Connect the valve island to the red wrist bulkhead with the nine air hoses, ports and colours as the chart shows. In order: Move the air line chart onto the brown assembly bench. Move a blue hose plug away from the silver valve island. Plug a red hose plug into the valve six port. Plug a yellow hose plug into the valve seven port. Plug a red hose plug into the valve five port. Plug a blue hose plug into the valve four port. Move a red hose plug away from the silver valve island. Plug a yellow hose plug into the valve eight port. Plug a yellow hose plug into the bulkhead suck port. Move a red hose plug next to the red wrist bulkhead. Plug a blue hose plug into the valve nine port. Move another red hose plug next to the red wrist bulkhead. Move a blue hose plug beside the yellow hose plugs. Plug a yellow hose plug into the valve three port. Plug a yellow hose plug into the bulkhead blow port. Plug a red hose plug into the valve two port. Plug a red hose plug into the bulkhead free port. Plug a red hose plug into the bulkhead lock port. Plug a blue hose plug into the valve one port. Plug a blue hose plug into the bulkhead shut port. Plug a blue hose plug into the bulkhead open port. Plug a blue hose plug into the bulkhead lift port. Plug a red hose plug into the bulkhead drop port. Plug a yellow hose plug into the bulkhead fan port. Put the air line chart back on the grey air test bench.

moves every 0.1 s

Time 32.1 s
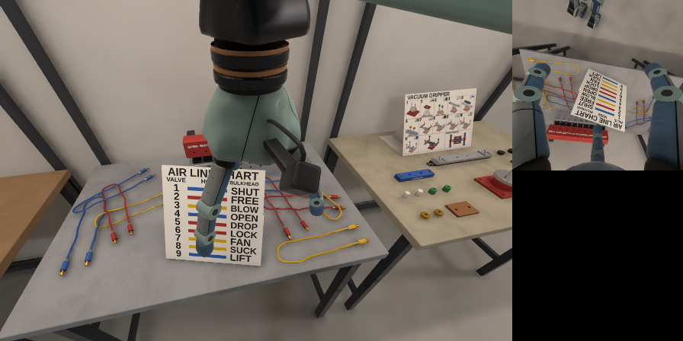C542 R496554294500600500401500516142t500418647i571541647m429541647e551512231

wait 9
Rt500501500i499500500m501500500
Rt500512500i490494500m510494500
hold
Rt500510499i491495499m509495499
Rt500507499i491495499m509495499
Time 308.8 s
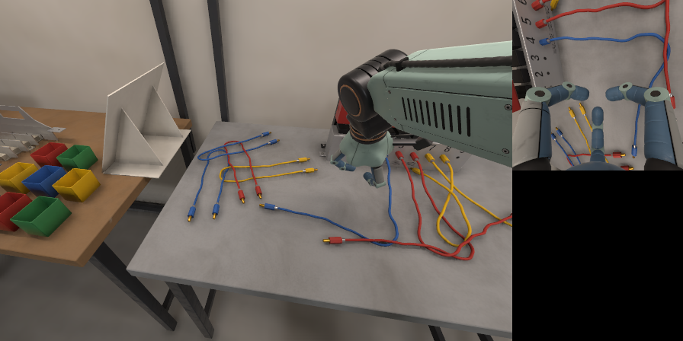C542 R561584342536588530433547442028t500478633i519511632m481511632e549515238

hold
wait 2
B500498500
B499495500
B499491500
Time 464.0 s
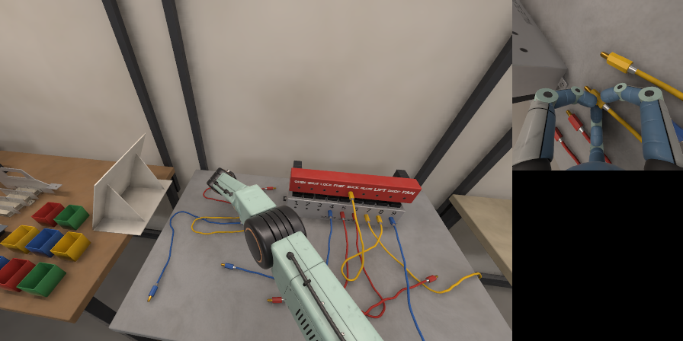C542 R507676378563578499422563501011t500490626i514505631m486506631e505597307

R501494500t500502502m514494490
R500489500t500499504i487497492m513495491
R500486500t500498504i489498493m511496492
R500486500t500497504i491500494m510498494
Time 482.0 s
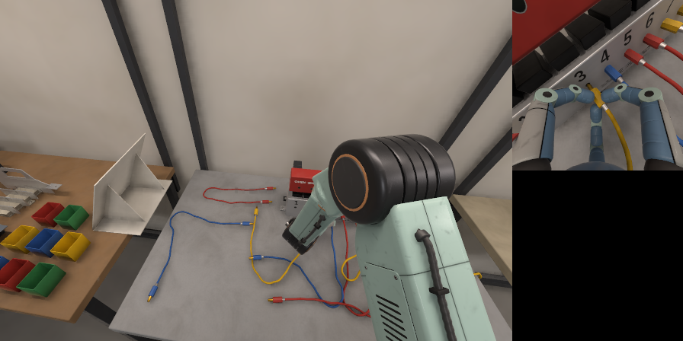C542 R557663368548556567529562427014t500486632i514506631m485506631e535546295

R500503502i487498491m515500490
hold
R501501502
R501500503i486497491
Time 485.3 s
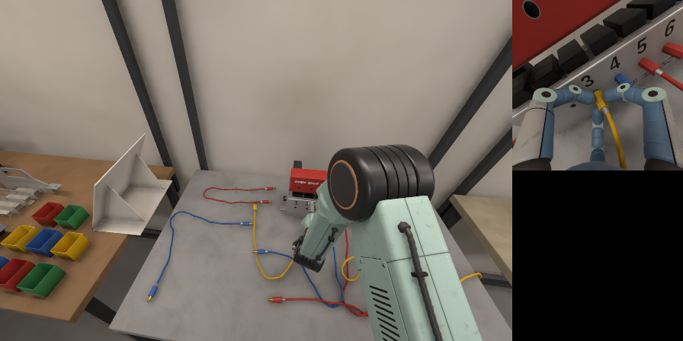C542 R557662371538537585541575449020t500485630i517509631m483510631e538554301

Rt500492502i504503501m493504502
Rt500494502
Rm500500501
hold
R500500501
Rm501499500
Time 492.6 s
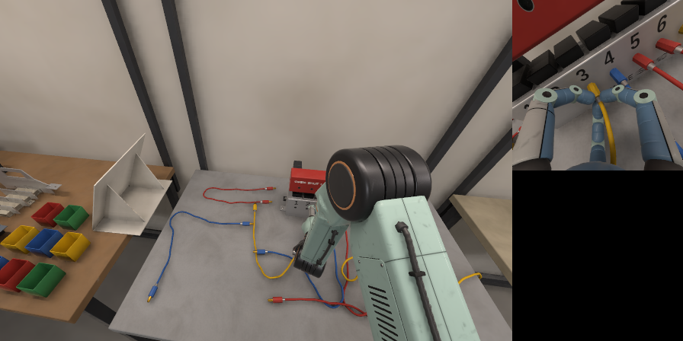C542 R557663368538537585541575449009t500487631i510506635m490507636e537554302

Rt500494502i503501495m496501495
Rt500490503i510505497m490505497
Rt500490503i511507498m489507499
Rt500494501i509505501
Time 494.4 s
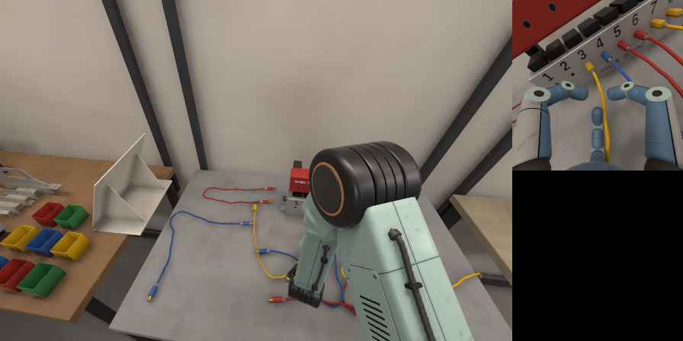C542 R549660349537538585541575449030t500477632i520512633m480511633e530550298

R486490487
R494495495
hold
hold
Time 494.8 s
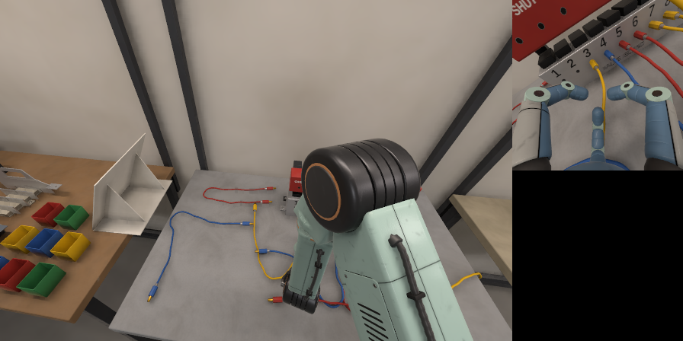C542 R546658347538537585541575449030t500477633i520512633m480512633e526548294

hold
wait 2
R500500500
hold
R494498500t500501500i498499499m502498499
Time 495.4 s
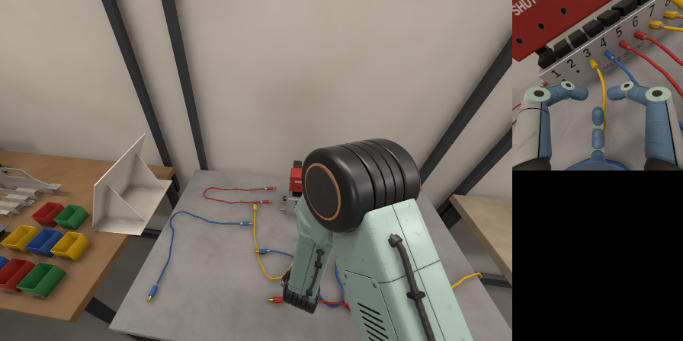C542 R546658347538537585541575449030t500477633i520512633m480512633e526548295

R483495501499499501500t500504498i495497497m505497497
R470491503497498503500t500501499i498499499m501499499
R458487505495497506500t500500501i501500501m499500501
R451486508494498508500i502501502
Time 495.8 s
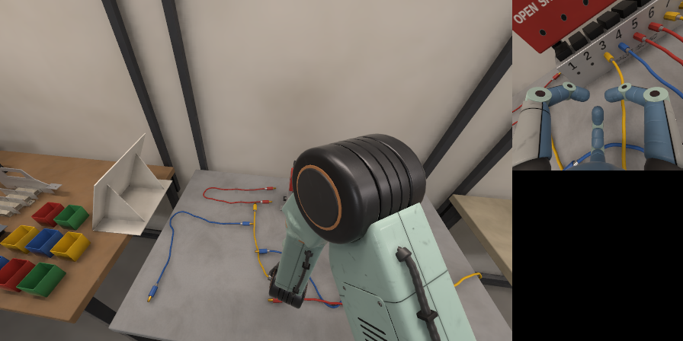C542 R534654348533542584539575447025t500478632i518510631m482510631e522542287

R450489513492500511500t500500501
R452493519490501514500
R454496526489502516500
R457500531490503517500
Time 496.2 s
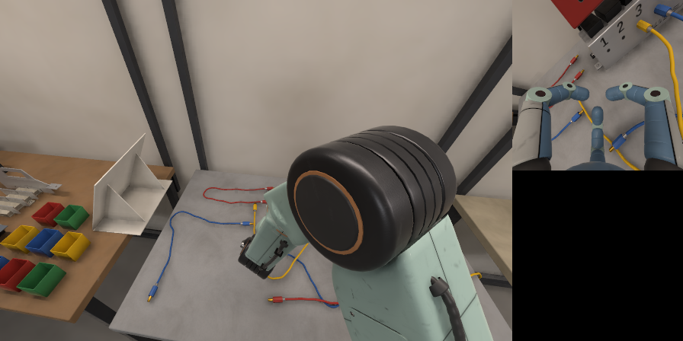C542 R513652357525559577523573436027t500478633i519511633m481511633e519536280

R459504535490502519500
R464509536491501519500
R469514536492500517500
R478519530493500513500
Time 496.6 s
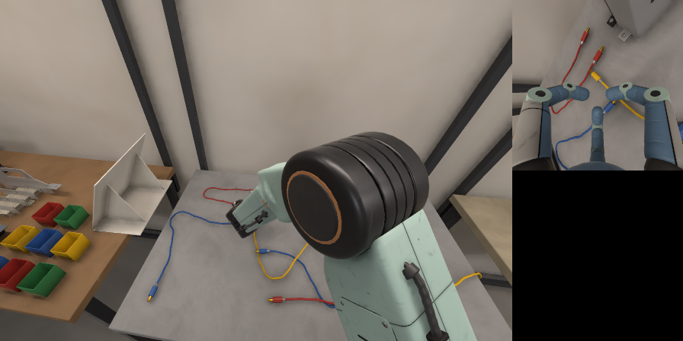C542 R496656372509573567502568426027t500478633i519511633m481511633e518541285

R491523520494500508500
R499519511496501505500
hold
R501502500
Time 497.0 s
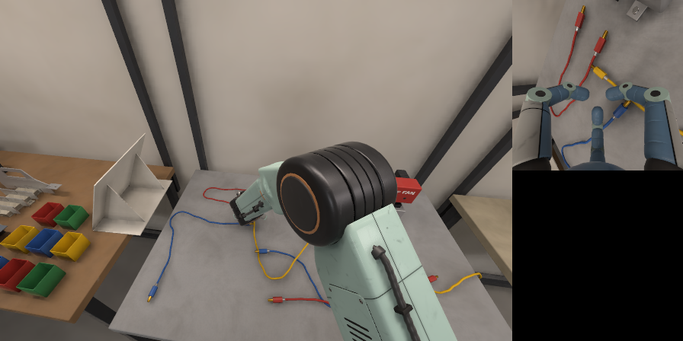C542 R493663378504578563495563422027t500478633i519511633m481511633e518547291

hold
hold
hold
R503505508
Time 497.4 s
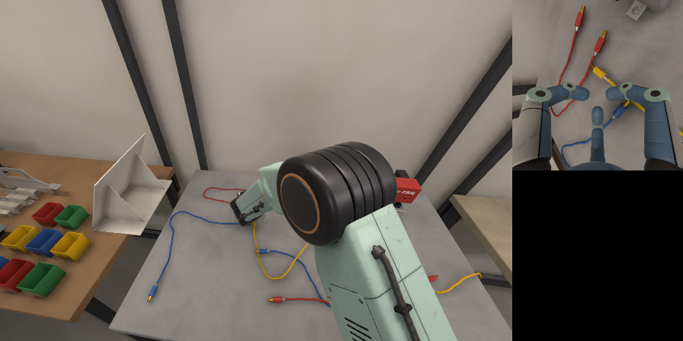C542 R493663378504578563496563422027t500478633i519511633m481511633e518547291

R506510517
R507513522
R507515522
R505520517
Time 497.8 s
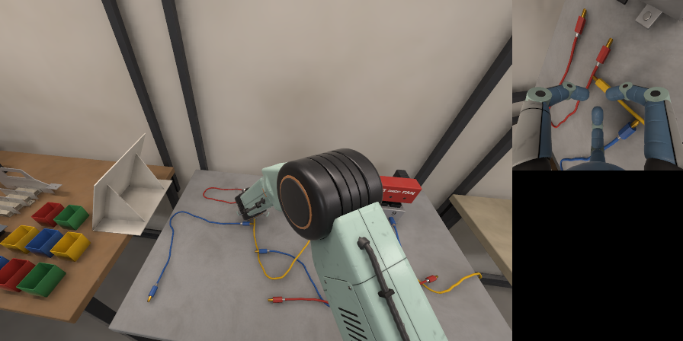C542 R496669386504578563496563422027t500478633i519511633m481511633e519554296

R503523511
R501518506
R500511503
R500504501
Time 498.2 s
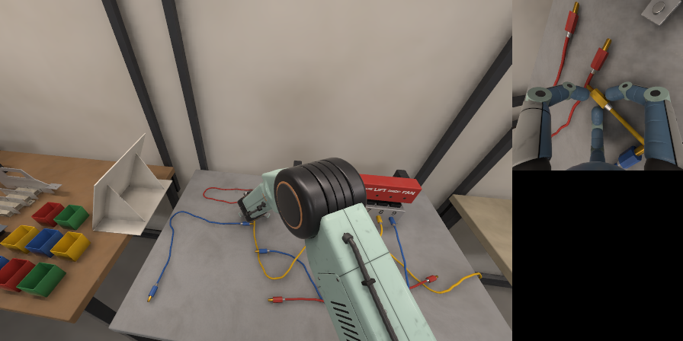C542 R497676389504578563496563422027t500478633i519510632m481510632e518560301

hold
Ri500503501m500502501
hold
Rm500503501
Ri501504501
Rt500505500i496500501m505500500
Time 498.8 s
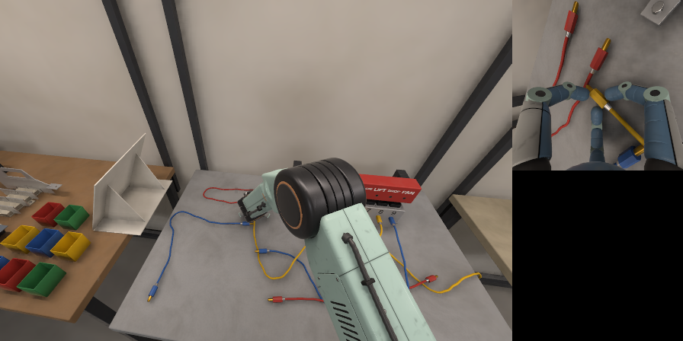C542 R497676389503578563495563422026t500478633i519509632m481509633e518560301

R500505501m505499500
R500507501t500505500i495499500
Rt500501499i497501499m503500499
Rt500503498i495500498m505500498
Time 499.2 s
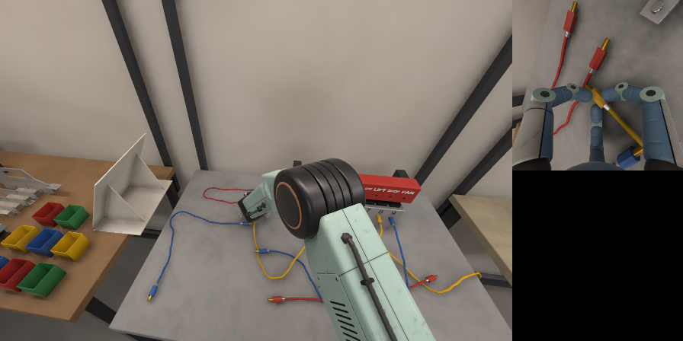C542 R497676390504578563496563422018t500483633i516506632m485507632e518561301

Rm504500498
hold
R500502502
R500499502
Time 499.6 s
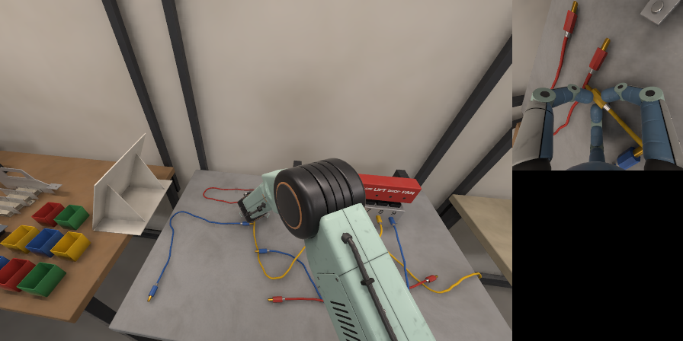C542 R497676389504578563496563422015t500485631i515506631m486506631e518560301

R500494501i496500498m503500499
R500490501i495499497m504499498
R499486500t500502499m505499497
R500486500t500503499i493498497m507498497
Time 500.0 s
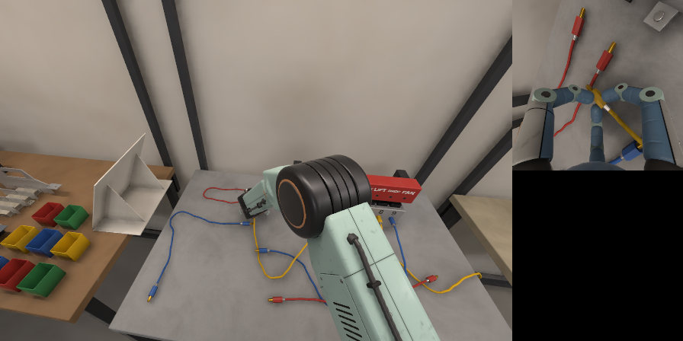C542 R497672390503578563496563422014t500486631i515507631m486507631e519558299

R500491500t500503499i492497496m507497496
Rt500503499m508497496
Ri491497494m509496494
R500500500m509497494
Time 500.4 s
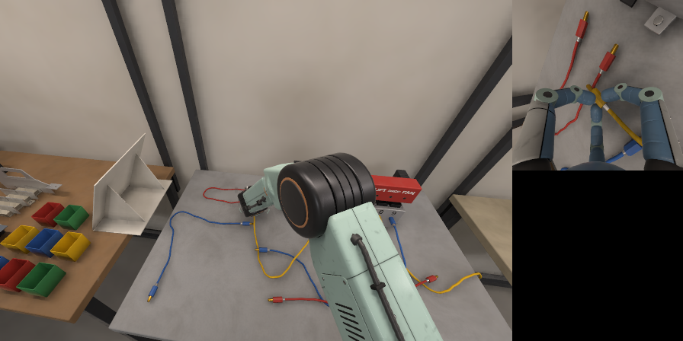C542 R497670390504578563496563422012t500488630i514506632m486506632e519556298

R499499500i490497494m510497494
R492494504502504500500t500503499i488496492m512496492
R482488507504510500500
R469481503505515500500i487495491m513496491
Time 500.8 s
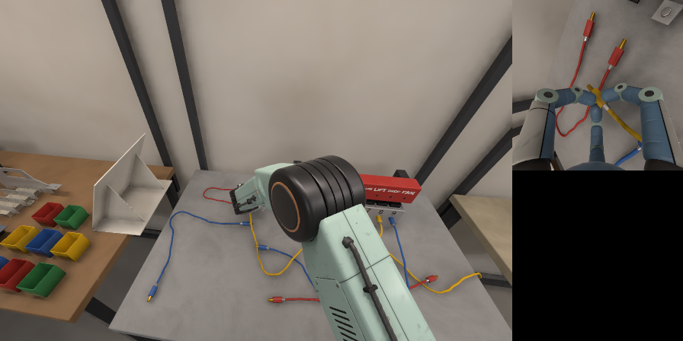C542 R492666391510575565488566426012t500489629i514506632m486506632e516557298

R460476496504518500500i487496491
R457477485502516500500m512496492
R458481477500511499500t500501500i487497492
R461481476501504498500
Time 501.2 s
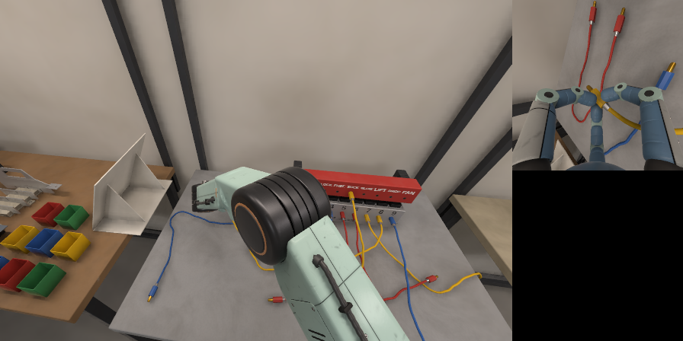C542 R474657384523574564474568431011t500490629i515506632m486506632e504558292

R464477476503497497500t500500501m512497492
R472468480505494497500i488498492
R481459486507494498500i488499492
R491454490509494498500t500499501m510497493
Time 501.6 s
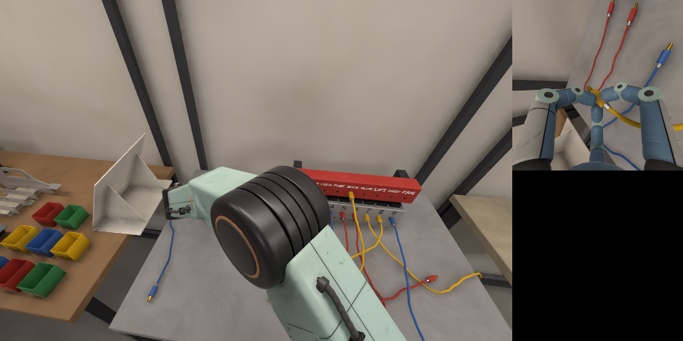C542 R463641377520566572483575436012t500489629i515505632m487507632e500551283

R499453493509493498500
R504451496509491499500t500499501
R509451497508489499500m511497493
R514453494506486499500t500500501i487500492
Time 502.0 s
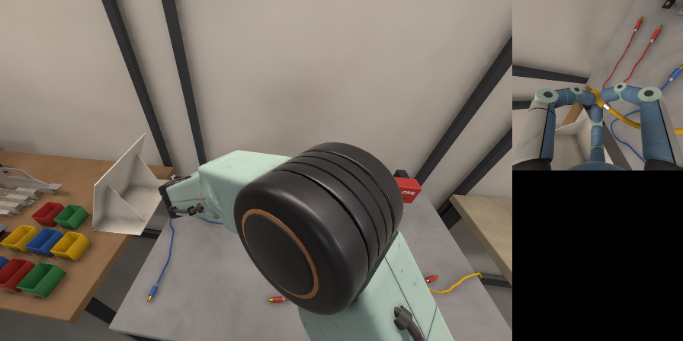C542 R464622375512557581492582444012t500488630i514505632m486507632e508537274

R517457491505484500500m512497492
R517468490503485500500m512496492
R515478490501488499500m511497492
R509491494
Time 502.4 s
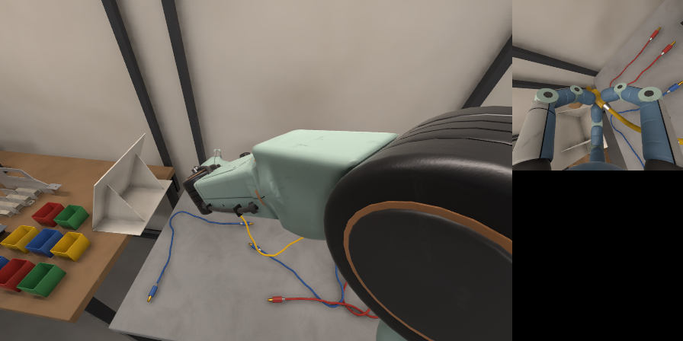C542 R471606371493552585505585448012t500488630i514506632m486507632e522525265

R503498499500498500500
hold
R500500500
hold
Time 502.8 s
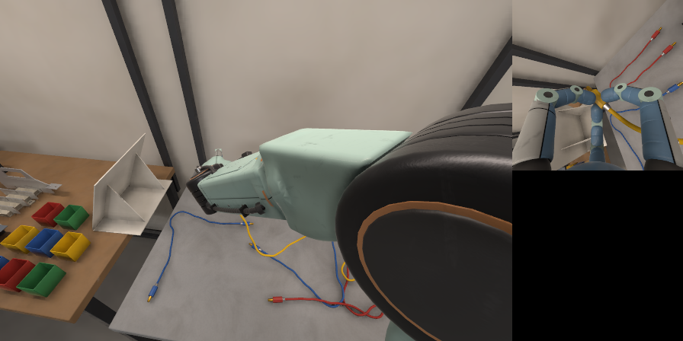C542 R471606371492552585505585448012t500488630i514506632m486507632e523524264

hold
hold
Ri487499491
Rm512496492
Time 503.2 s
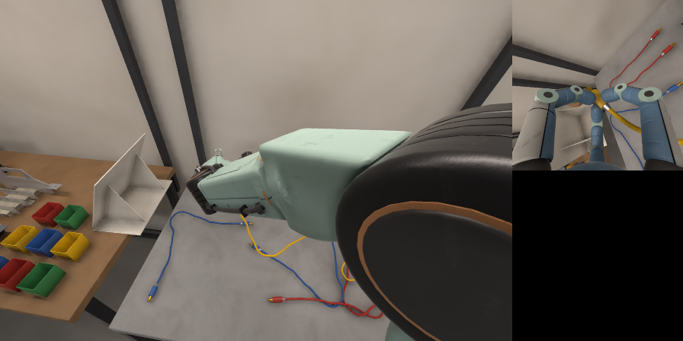C542 R471606371492552585505585448012t500488630i514506632m486507631e523524264

hold
Rt500500501
hold
Ri487499492
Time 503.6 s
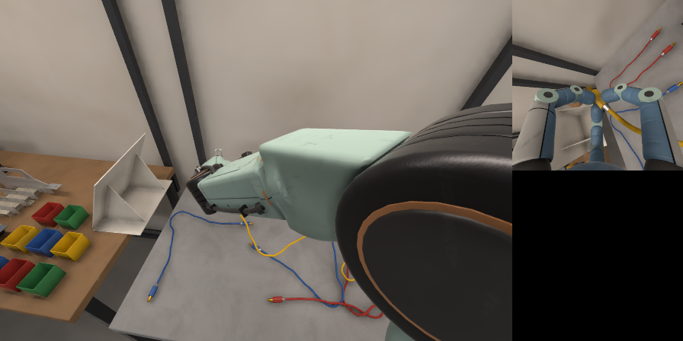C542 R471606371492552585505585448012t500488631i514506632m486507631e523524264

Rm512497492
Rm512497493
Ri488499492
Rm511497493
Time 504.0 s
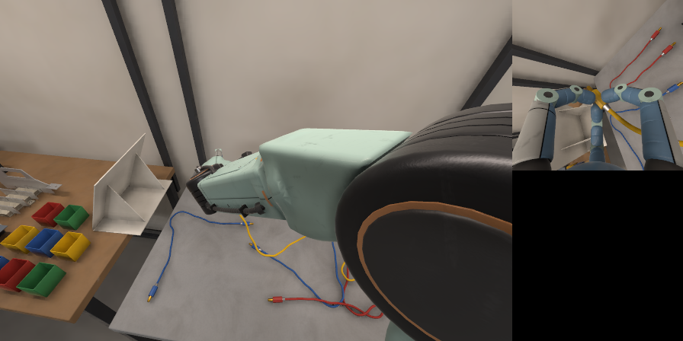C542 R471606371492552585505585448012t500488631i513507632m486507632e523524264

hold
Ri488499493
Rm511498493
Rt500499500
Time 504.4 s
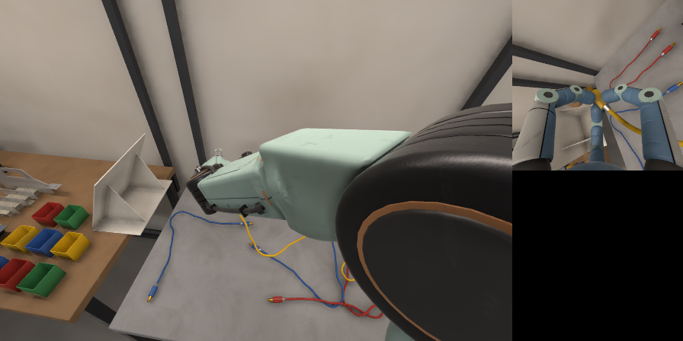C542 R471606371492552585505585448012t500488631i513507632m486507632e523524264

Ri489499493
hold
Rt500501500i488498492m512497492
Rt500502499i487497491m513497491
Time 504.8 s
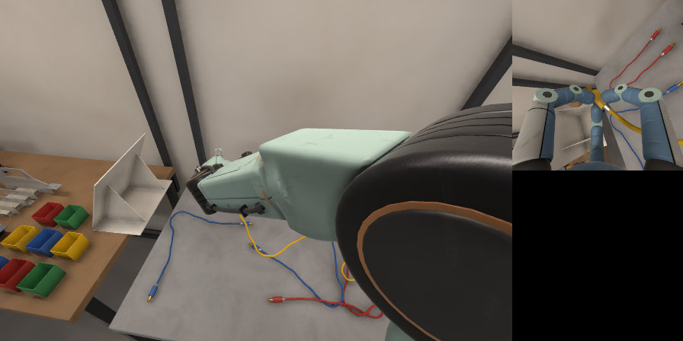C542 R471606371492552585505585448013t500487631i513507632m486507631e523524264

Rt500503499i486497490m514496491
hold
hold
Ri487497491m513497492
Rt500501500
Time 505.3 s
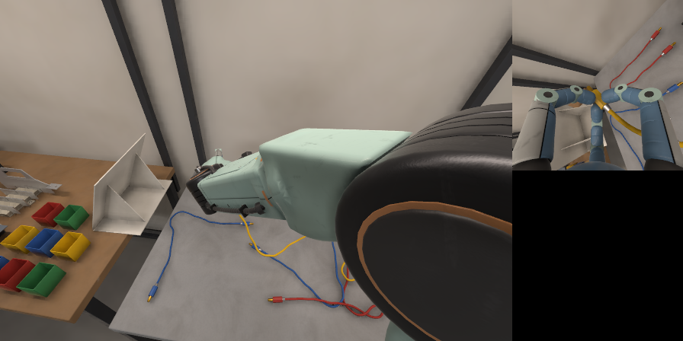C542 R471606371492552585505585448012t500488631i513507632m487506631e523524264

Rm512498493
hold
Ri488498492
hold
hold
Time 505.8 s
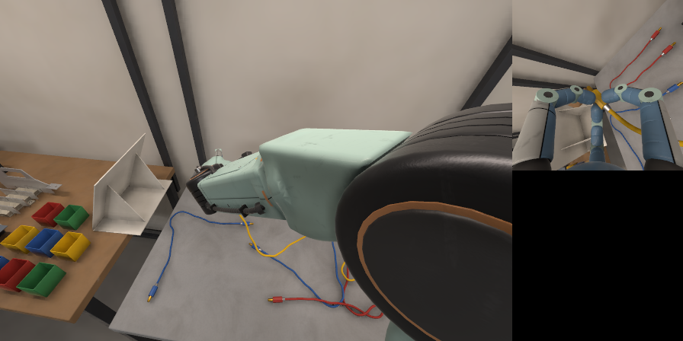C542 R471606371492552585505585448012t500488631i513507632m487507631e523524264

hold
Rt500500501
hold
hold
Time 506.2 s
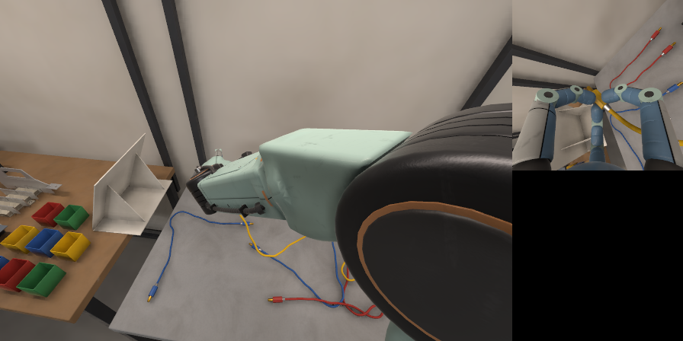C542 R471606371492552585505585448012t500488631i513507632m487507631e523524264

Rt500499500i489498492m510499494
Ri489498493
hold
Rt500501500i488497492m511498494
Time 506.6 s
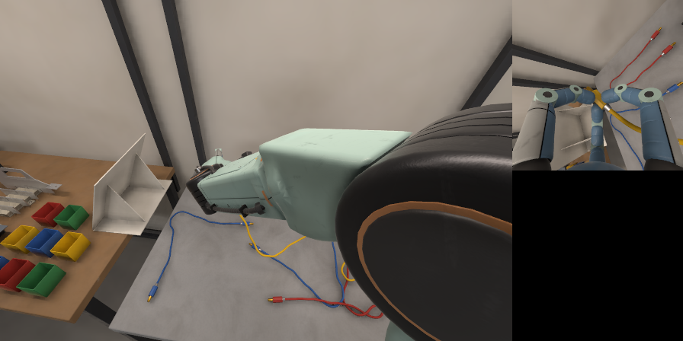C542 R471606371492552585505585448012t500487631i513507632m487507631e523524264

Rt500502499i487497491m512497493
hold
hold
hold
